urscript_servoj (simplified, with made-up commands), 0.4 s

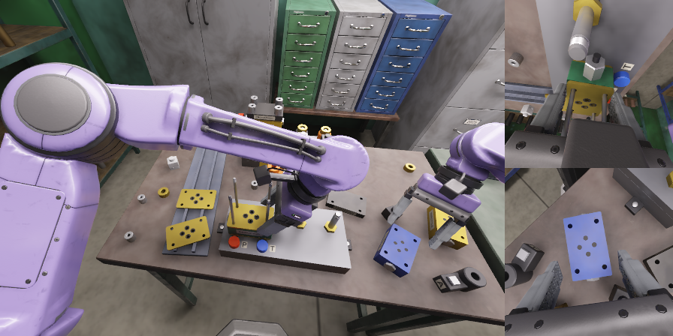R joints 149 75 31 109 -13 -119 104, 373 -340 67, -37 28 -88, 60 80 1, 78. L joints 126 -1 72 97 -16 -122 35, 364 -7 98, 3 47 -88, -100 5 0, 61. Torso joints 642. Base. Camera 129 6 516, 67 5 -74, 8 -100 0
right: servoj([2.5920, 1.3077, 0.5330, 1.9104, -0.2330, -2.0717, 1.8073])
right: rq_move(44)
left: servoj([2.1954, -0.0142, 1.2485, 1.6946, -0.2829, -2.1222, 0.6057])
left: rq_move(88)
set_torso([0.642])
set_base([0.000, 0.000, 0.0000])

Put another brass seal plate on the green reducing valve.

right: servoj([2.5171, 1.3124, 0.5315, 1.9138, -0.3233, -1.9784, 1.7333])
left: servoj([2.1980, -0.0165, 1.2479, 1.6932, -0.2791, -2.1249, 0.6066])
left: rq_move(116)
set_base([0.000, 0.000, 0.0001])
